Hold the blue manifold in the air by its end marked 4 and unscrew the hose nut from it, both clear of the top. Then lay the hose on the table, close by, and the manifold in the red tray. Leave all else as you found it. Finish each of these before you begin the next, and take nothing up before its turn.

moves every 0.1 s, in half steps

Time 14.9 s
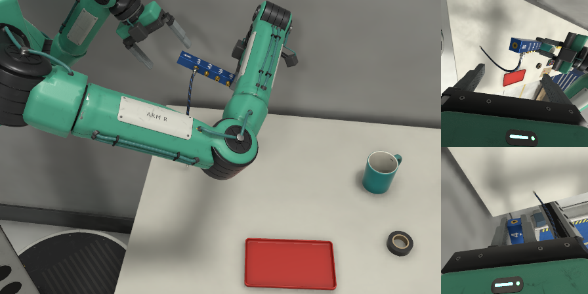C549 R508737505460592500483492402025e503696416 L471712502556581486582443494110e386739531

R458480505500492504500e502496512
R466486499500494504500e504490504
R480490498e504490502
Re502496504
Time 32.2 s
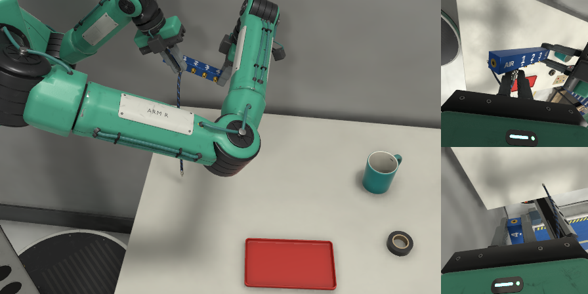C549 R501735506459591498488492401025e504695416 L477723501542590487590457491012e390736534

L500500498497498476500
L500500500495496454500
L502500502492496432500
L500498502490494422500
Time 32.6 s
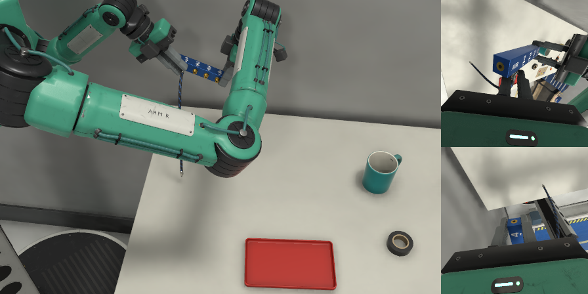C549 R502735505459591498487492401025e504695416 L478723501568571485572430496012e374744536

L502496502490494420500
L504496502490494420500
L506498500492494422500e381522465
L504498500492492424500
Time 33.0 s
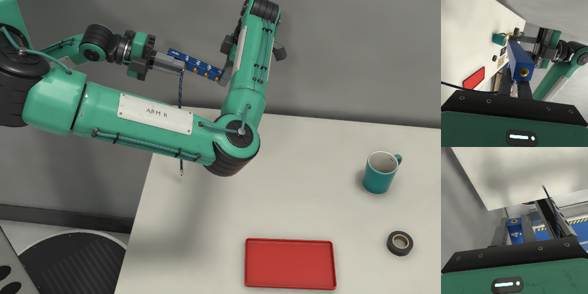C549 R502735505459591498487492401025e504694416 L478722501597520485521402505012e344751531

L502498500492494426500
L502498500492494426500
L500498498492494428500
L500498498490494428500
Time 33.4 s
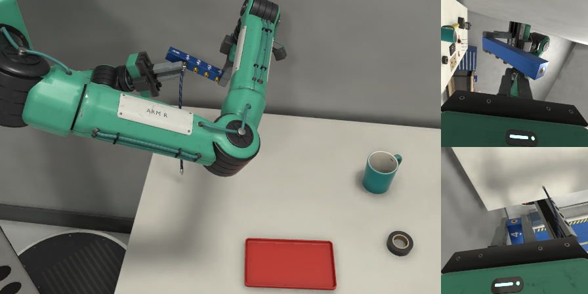C549 R502735506460591498488492401025e504694416 L478721501593464490465407512012e335753514

L500496498490494426500
L498496498492494426500
L498496498493496440500
L496496498495498464500
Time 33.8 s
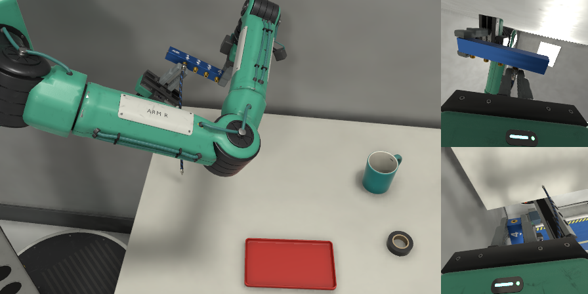C549 R502735505458591497488492401025e504695416 L478721501562422498423438515012e352751505

hold
hold
hold
hold
